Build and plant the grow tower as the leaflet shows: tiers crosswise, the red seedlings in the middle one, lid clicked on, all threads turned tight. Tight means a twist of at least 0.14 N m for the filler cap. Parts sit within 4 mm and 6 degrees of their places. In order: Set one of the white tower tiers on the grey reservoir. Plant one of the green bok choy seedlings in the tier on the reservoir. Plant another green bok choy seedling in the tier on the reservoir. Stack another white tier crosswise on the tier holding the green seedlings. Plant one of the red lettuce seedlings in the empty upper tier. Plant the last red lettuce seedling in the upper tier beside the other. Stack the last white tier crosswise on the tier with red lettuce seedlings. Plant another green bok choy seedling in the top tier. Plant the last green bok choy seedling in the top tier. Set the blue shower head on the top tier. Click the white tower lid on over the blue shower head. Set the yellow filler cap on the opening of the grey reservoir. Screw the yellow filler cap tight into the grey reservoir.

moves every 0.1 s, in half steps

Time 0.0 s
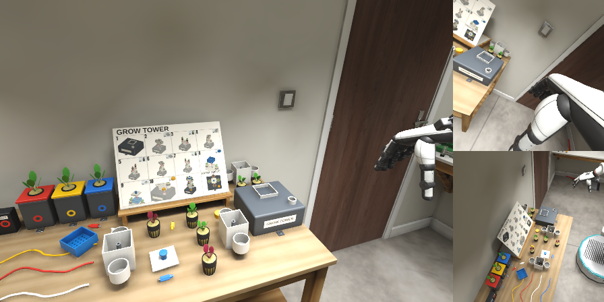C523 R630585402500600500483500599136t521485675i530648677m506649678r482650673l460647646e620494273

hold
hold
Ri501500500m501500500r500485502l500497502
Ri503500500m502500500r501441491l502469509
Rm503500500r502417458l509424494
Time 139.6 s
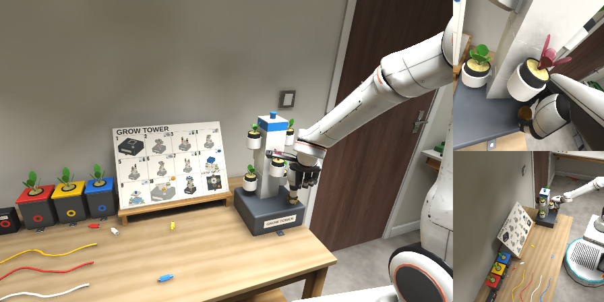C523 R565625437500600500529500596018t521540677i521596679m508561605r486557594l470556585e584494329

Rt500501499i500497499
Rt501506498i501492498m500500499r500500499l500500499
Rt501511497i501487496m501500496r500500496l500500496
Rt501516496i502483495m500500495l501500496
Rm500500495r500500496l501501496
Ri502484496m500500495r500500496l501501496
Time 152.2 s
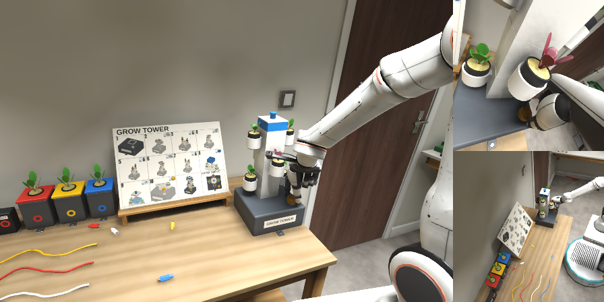C523 R565625437500600500530500596003t501551677i541586678m509564599r486559588l469558579e584494329

hold
Rt514509499i493489496
R501500498t515510497i492489495
Rt516510497i490489495
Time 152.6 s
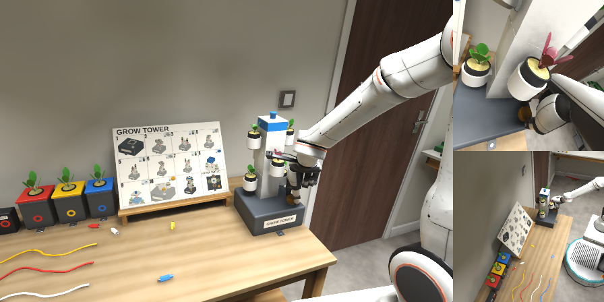C523 R566625437500600500529500596009t506546677i536590679m509564599r486559588l469558579e584494329

Rt516512496i490488495
Rt516514496i491487495
Rt514515495i493485495
Rt512516495
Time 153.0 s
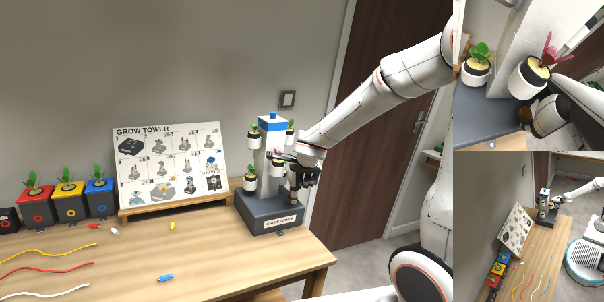C523 R566626437500600500529500596016t520542677i523594678m509564599r486559588l469558579e584494329

Rt503499499i497500500
Rt501496500i499503500
Rt500495500i500504500
Rt495497500i504502500
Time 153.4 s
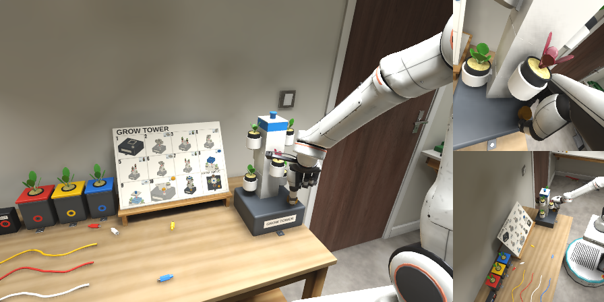C523 R565626437500600500529500596022t521537677i522598678m509564599r486559588l469558579e584494329

Rt486501500i512499500
Rt480507500i518493500
Rt482511500i517490500
Rt492511499i509490499
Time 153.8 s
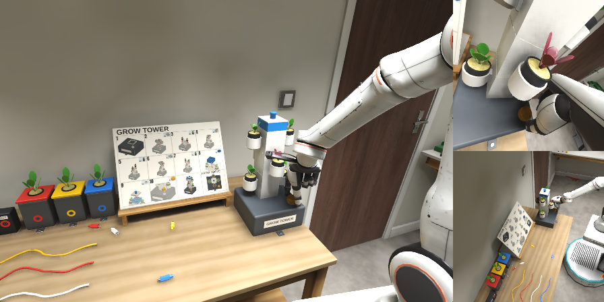C523 R565625437500600500529500596011t499545677i543590679m509564599r486559588l469558579e584494329

Rt503513499i499489498
Rt511514499i493486497
Rt512514498i492486496
Rt514509500i493489497
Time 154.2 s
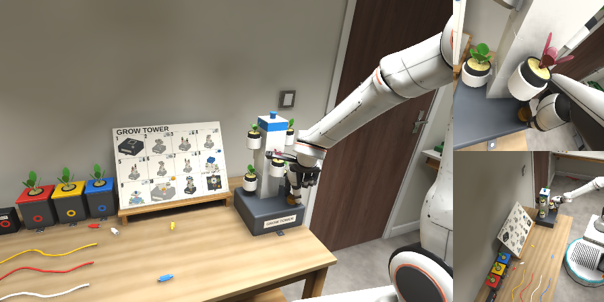C523 R565625437500600500529500596002t501551676i541585678m509564599r486559588l469558579e584494329

Rt515508499i493490496
Rt515509498i492490495
Rt515510497i491489495
Rt516511496i491488495
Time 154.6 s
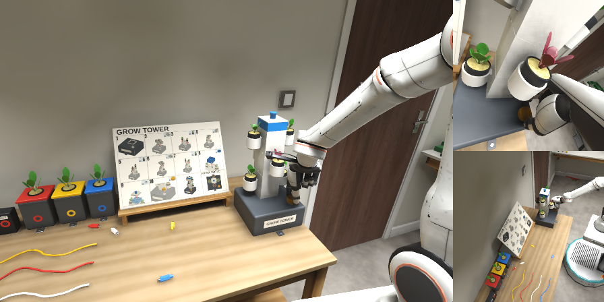C523 R566626437500600500529500596011t508545677i534591678m509564599r486559588l469558579e584494329

Rt516513496i491487496
Rt515515495i492486495
Rt513516495i494484495
hold
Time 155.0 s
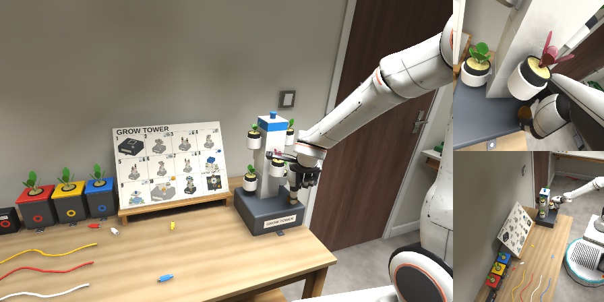C523 R566626437501600500529500596016t521541677i522594678m509564599r486559588l469558579e584494329

Rt502498500i498502500
Rt500495500i500504500
Rt497496500i502504500
R501500498t490499500i509500500
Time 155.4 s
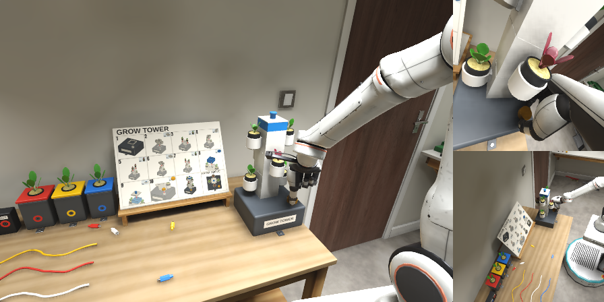C523 R565625437500600500529500596023t520537677i523598678m509564599r486559588l469558579e584494329

Rt482504500i516496500
Rt480509500i518491500
Rt487511499i512490499
Rt498512499i502489499
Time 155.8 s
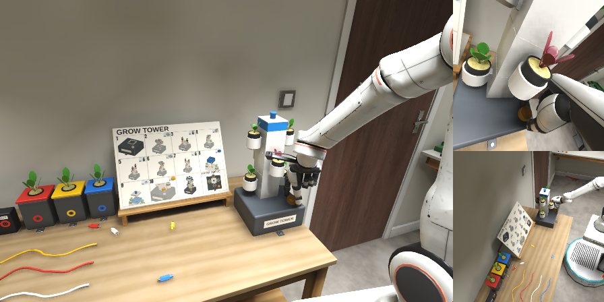C523 R565626437500600499529500596008t498547676i543588678m509564599r486559588l469558579e584494329

Rt509514499i495487497
Rt512515498i492485496
Rt513509500i493488497
Rt514508499i493489496
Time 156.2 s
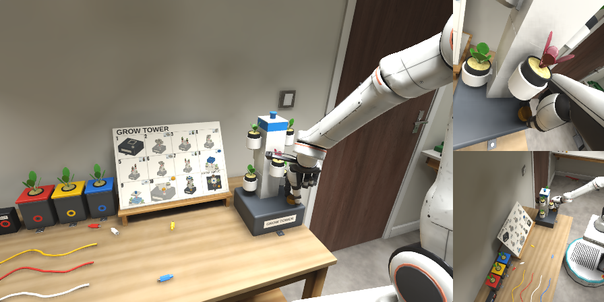C523 R565626437500600500529500596004t502550677i541587679m509564599r486559588l469558579e584494329

Rt514508499i492489496
Rt515509497i491489495
Rt516510497i491488495
Rt516512496i491487495
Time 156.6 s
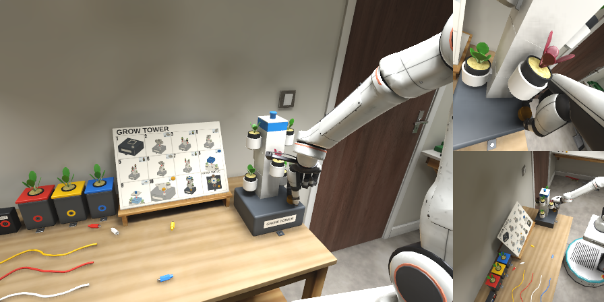C523 R566626437500600500529500596013t510544677i533592679m509564599r486559588l469558579e584494329

Rt515514495i491486495
Rt514515495i493484495
Rt511516495
Rt503499500i498500500
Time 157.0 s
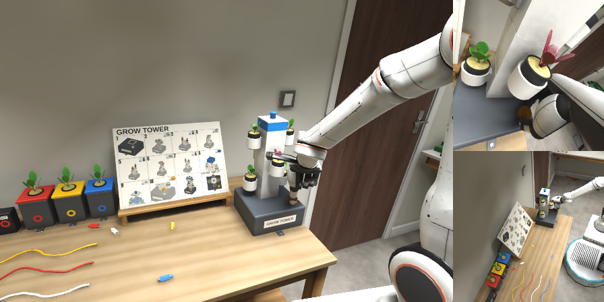C523 R566626437501600500529500596016t522541677i522595678m509564599r486559588l469558579e584494329

Rt500496500i499503500
Rt499495500i500504500
Rt493497500i506502500
Rt485502500i514498500
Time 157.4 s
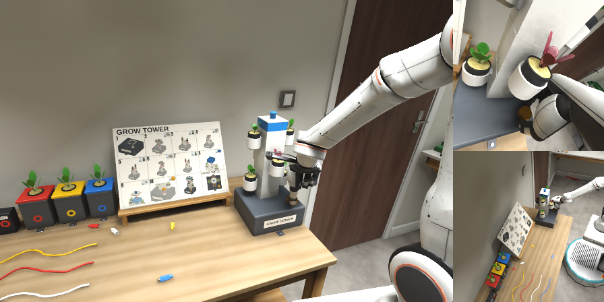C523 R565626437500600500529500596023t517537677i526599679m509564599r486559588l469558579e584494329

Rt480508500i519492500
Rt483511499i516490499
Rt493511499i506490499
Rt505513499i497488498
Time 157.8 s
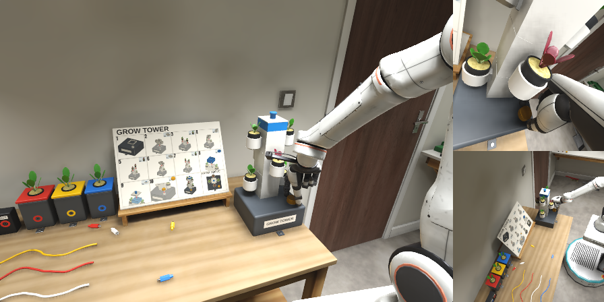C523 R565626437500600499529500596005t499549676i543587678m509564599r486559588l469558579e584494329

Rt512515499i492485497
Rt514509500i493488497
Ri493489497
Rt514509499i492489496
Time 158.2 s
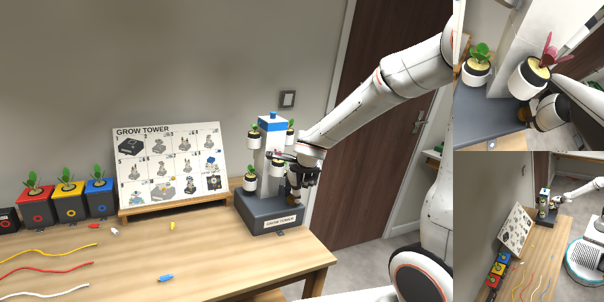C523 R566626437500600500529500596005t503549677i540587679m509564599r486559588l469558579e584494329

Rt514510498i491489495
Rt515510497i491489495
Rt516512496i491488495
Rt516513495i492486495
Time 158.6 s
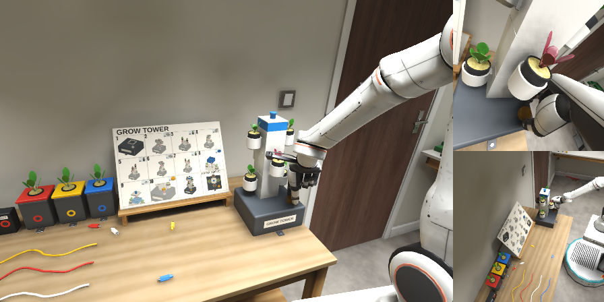C523 R566626437500600500529500596014t513543677i530593679m509564599r486559588l469558579e584494329

Rt514515495i493485495
Rt512516495i495484495
Rt504499499i495500499
Rt501497500i498502500
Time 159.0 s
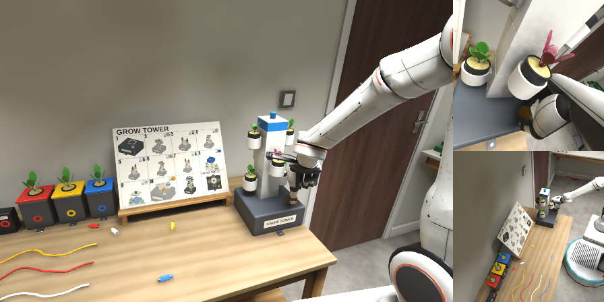C523 R566626437500600500529500596018t521540676i521596678m509564599r486559588l469558579e584494329

R500498500t500495500i499503500
Rt496497500i503502500
Rt489500500i511499500
Rt482506500i518495500
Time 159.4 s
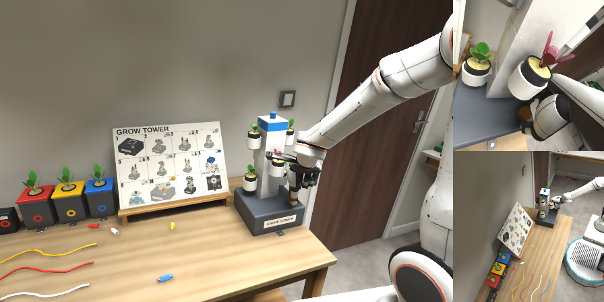C523 R566626437500600499529500596021t513538677i530597679m509564599r486559588l469558579e584494329

Rt481510500i518491500
R501500498t489510499i510490499
Rt500512499i500489498
Rt510514499i494486497
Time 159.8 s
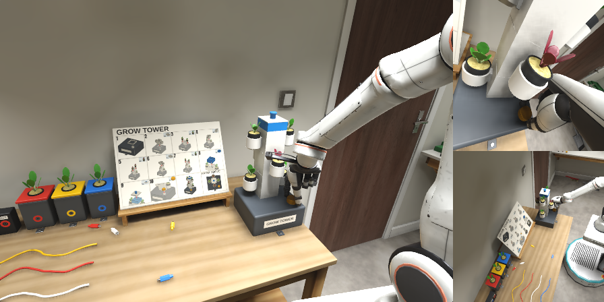C523 R565626437500600500529500596003t500550676i542586678m509564599r486559588l469558579e584494329

Rt512514499i492485496
Rt513509500i493489497
Rt514508499i493489496
Rt515509498i492489496
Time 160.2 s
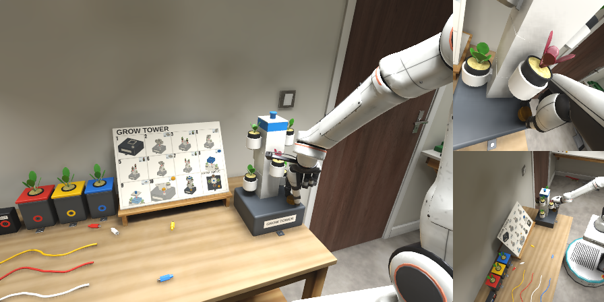C523 R566626437500600500529500596006t504548677i539588679m509564599r486559588l469558579e584494329

Rt515510497i491489495
Rt516511496i491488495
Rt516512496i491487495
Rt515514495i492485495
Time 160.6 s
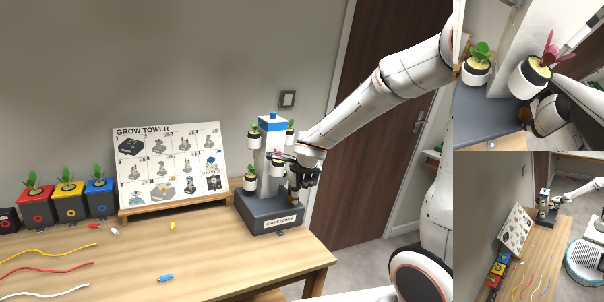C523 R566626437500600500529500596015t514542677i528594679m509564599r486559588l469558579e584494329

Rt513516495i493484495
Rt510517495
Rt502498500i497501500
Rt500495500i500504500
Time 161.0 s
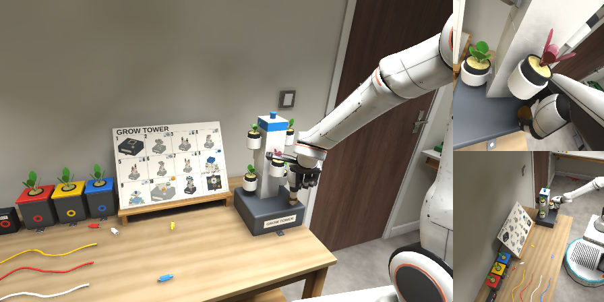C523 R566626437501600500529500596018t522540677i521596679m509564599r486559588l469558579e584494330

Rt498495500i501503500
Rt492498500i508501500
Rt484503500i516496500
Rt480509500i519492500
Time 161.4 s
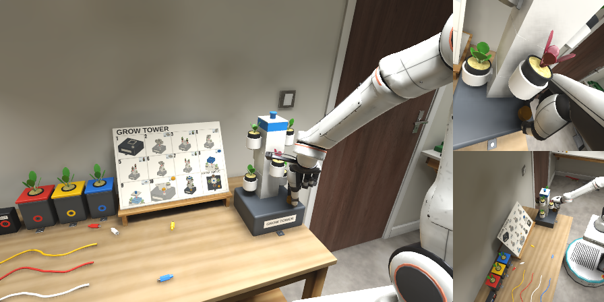C523 R565626437500600500529500596020t508539677i535596679m509564599r486559588l469558579e584494329

Rt485511499i513490499
Rt496511499i504490499
Rt507513499i496487497
Rt511515499i492485496
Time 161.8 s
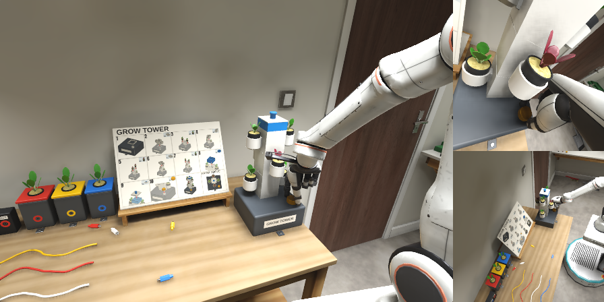C523 R565626437500600500529500596003t501550676i542585678m509564599r486559588l469558579e584494329

Rt513510500i493488497
Rt513509500i493489497
Rt514509499i492489496
Rt515510497i492489495
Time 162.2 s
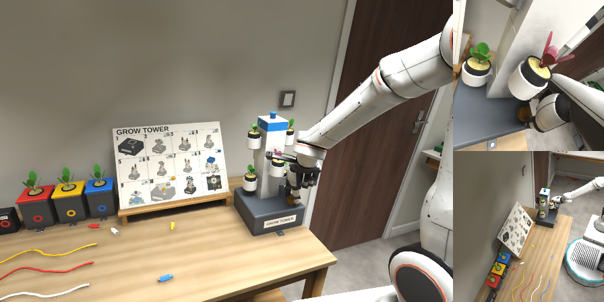C523 R565626437500600500529500596008t505547677i538589679m509564599r486559588l469558579e584494329

Rt516511496i491488495
Rt516512496i491487495
Rt515513496i491486495
Rt514515495i493485495
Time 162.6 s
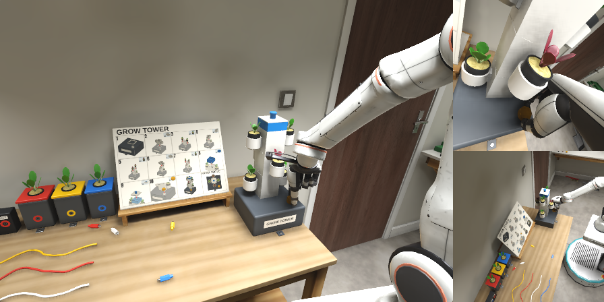C523 R566626437500600500529500596015t517542677i526594679m509564599r486559588l469558579e584494329

Ri495484495
Rt503499499i496500499
Rt500496500i498503500
Rt500495500i500504500
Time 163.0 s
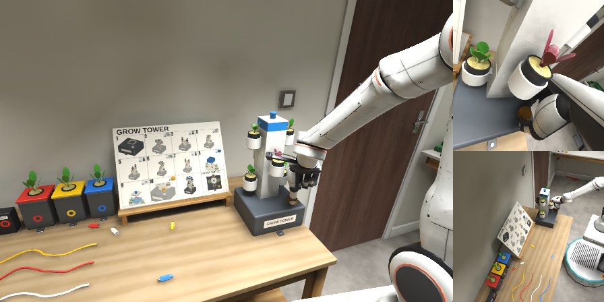C523 R566626437500600500529500596020t521539677i521597678m509564599r486559588l469558579e584494330

Rt495497500i505502500
R502500501t487501500i513498500
Rt481507500i518493500
Rt482511500i517490500
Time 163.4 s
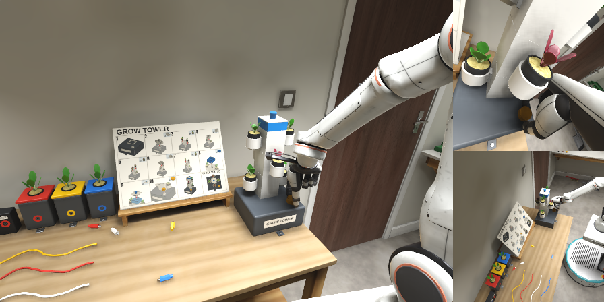C523 R566626437500600499529500596016t504541677i538594679m509564599r486559588l469558579e584494330

R501498498t491511499i508490499
Rt503512499i499489498
Rt511514499i493486497
Rt512514498i492485496
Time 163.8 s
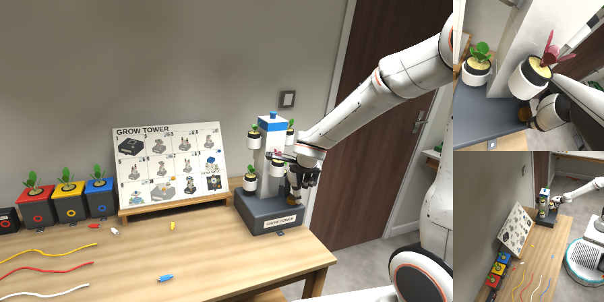C523 R565626437500600500529500596002t501551677i542585678m509564599r486559588l469558579e584494330

Rt513509500i493489497
Rt514508499i492490496
Rt515509498i491490495
Rt516510497i491489495
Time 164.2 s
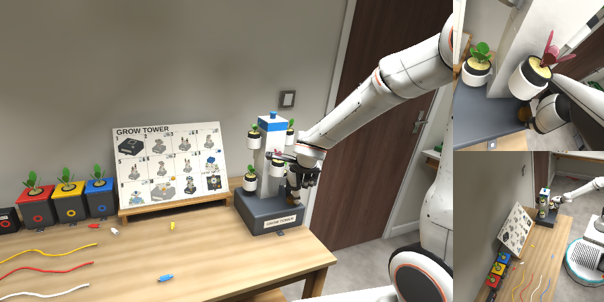C523 R565626437500600500529500596008t505547677i536589678m509564599r486559588l469558579e584494330

Rt517511496i492488495
Rt517512496i491487495
Rt517514496i492486495
Rt516515496i493485496
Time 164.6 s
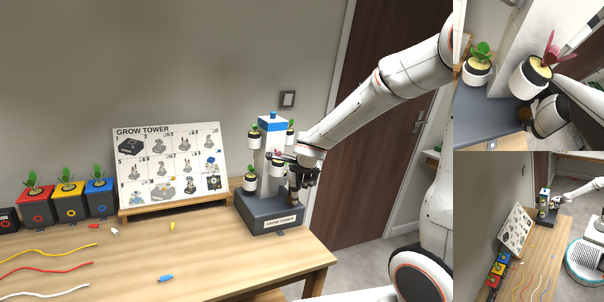C523 R565626437500600500529500596015t513542676i525594678m509564599r486559588l469558579e584494330

hold
Rt508511497i499489497
Rt505500499i500498499
R498498499t505494500i500504500
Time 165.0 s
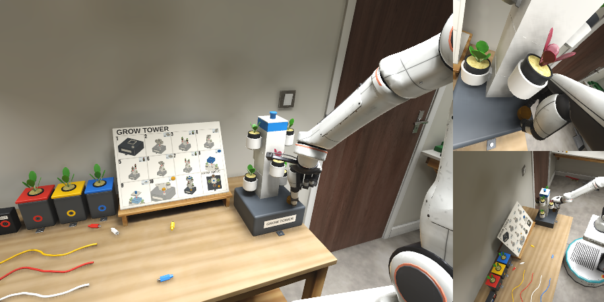C523 R566626437501600500529500596018t518540676i522595678m509564599r486559588l469558579e584494330

Ri499504500
hold
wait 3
Rt500499500i500499500m500500503r500499502l500499501
Rr500497505l501498504
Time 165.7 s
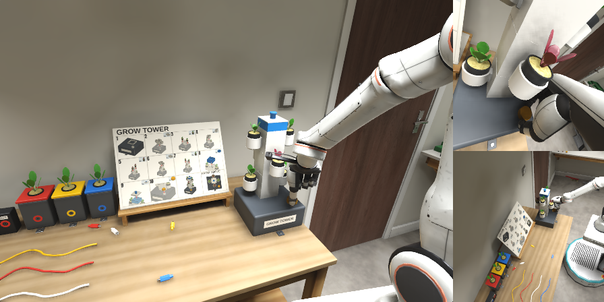C523 R565626437500600499529500596024t521536676i521599678m509563600r486558589l469557580e584494330

Rm499500503r500498505l501498504
Rt500505501i500493500m499499505l501499504
Rt500510501
Rt500505500i500497499
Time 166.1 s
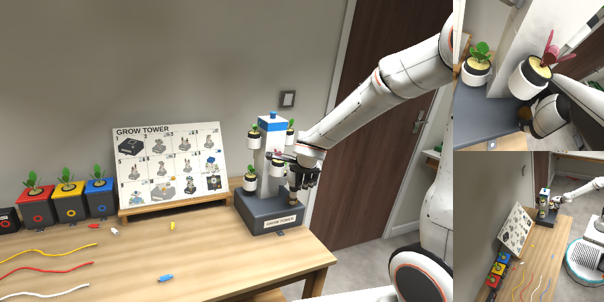C523 R566626437500600500529500596017t521540678i521596679m509562605r486557593l470556585e584494330

Rt501506498i502489497m500500499r500501499l501500499
Rt502520493i504475492m500499495r500501496l501500496
Rt503533488i505464487r500500496
R501498498500502500500t503533488i505464487m500500495r500500496l501501496
R501498498500508500500t503534488i506463487m500500495r500500496l501501496
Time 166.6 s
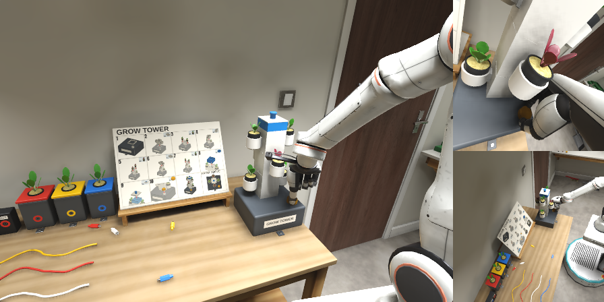C523 R566626437500600499530500595015t521542676i521594678m509562600r486557589l470556580e584494330

R501498498500510500500r500501496
R501498498500512500500m500500496r500501496l500501497
R501498496500512500500m500500496r500501496l500501497
R501498496500512500500t506534487m500500496r500501496l500501497
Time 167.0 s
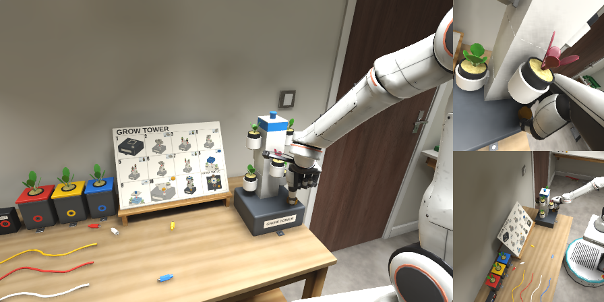C523 R565626437500600500538500593015t519542676i521594678m509562594r486558584l470558576e583494331

R503498497500512500500m500500496r499501497l500501497
R503498497500514500500
R503498497500512500500m500502498r499502498l500501498
R502498499500498500500
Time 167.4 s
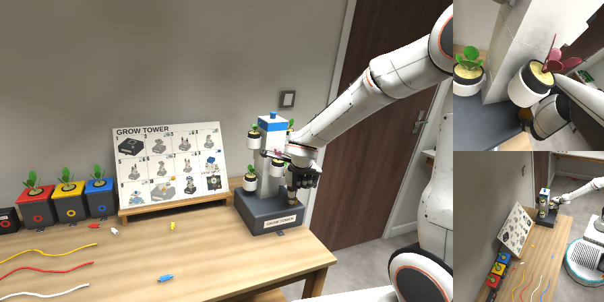C523 R565626437500600500545500589015t517541676i521593678m509562590r486559580l469559573e582494332

hold
Rt510535488m500501499r500502499
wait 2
R501496496t506525493i504475492
R501494496t502508498i501492498r500499500
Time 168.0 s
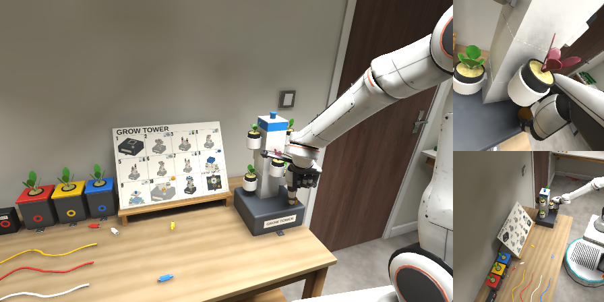C523 R565626437500600500542500591017t518541676i521593678m509564589r486561579l469559572e582494331

R501492496t500499500i500501500
Rt500499500i500501500
R502490499t500498500i500501500
R502488499t500497500i500501500
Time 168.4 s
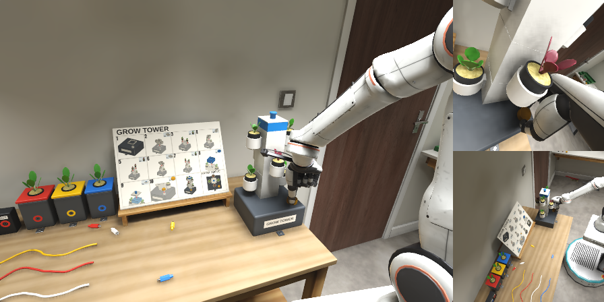C523 R565625437500600500542500591020t518539676i521596678m509564589r486560579l469559572e583494331

R503480497t501493500i500505499m500499504r500499502l500499502
R509472492t502492500i500506499m500498509r500498506l501498505
R522456483t502495500i500504500m500497511r500499505l501497508
R536444475t502498500m500499510r500498509l500499505
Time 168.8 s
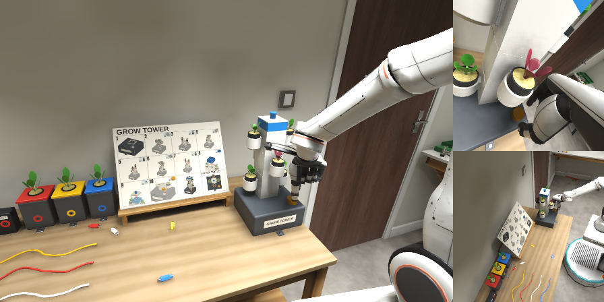C523 R568618435500600500543499590029t520531676i521602678m509561599r486559585l469556579e585493325

R549436466m500500507l500500504
R555432460m500500503r500499506l501500502
R555430460m500501502l501500502
R550428465t500500501r500500502l501500502
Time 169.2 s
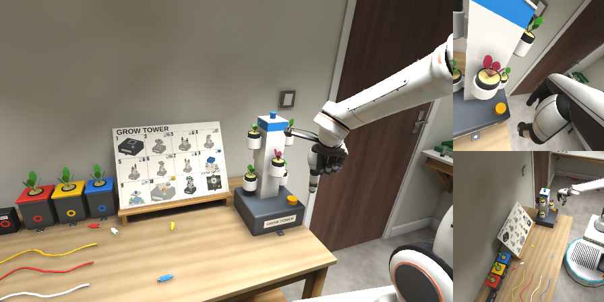C523 R580603427500600501542499591030t521531676i521602678m509562604r486557593l469556582e590493306

R542432469l500500502
R534440475
R529448479l500499502
R525458484l501499501
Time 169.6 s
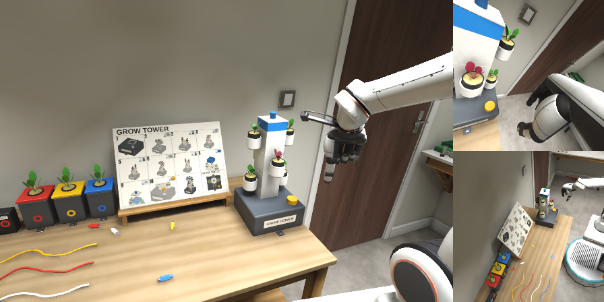C523 R587591422500600501542499591030t521531677i521602678m509562605r486557593l469556584e592496292

R515476492
hold
hold
hold
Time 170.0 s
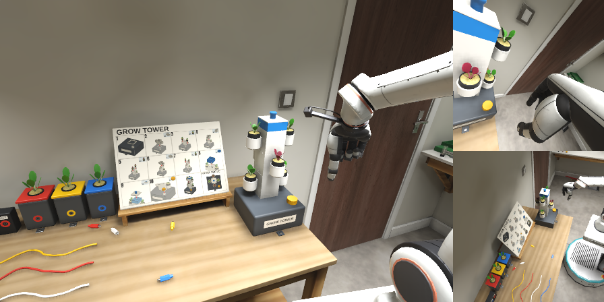C523 R588589421500600500543500591030t521531677i521602678m509562605r486557593l470555584e591497290

hold
hold
hold
hold
